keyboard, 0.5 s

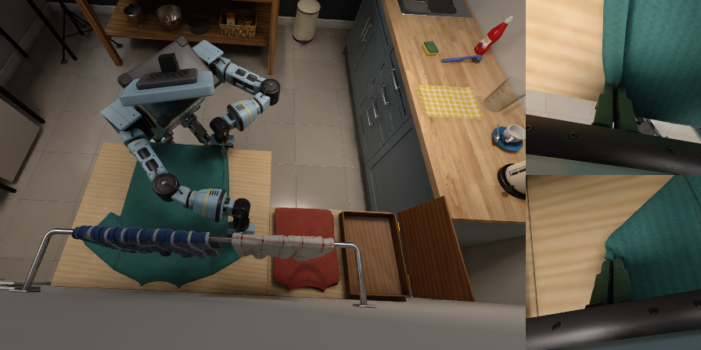R -55 1113 158, -1 82 -58, -100 1 4, 3. L -163 1117 647, 0 100 -1, -100 0 5, 4. Base. Camera 1131, 3 91 42, 100 -4 0

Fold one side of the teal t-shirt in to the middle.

R> a10 r34 w1 x3 L> a4 r15 i1 x4
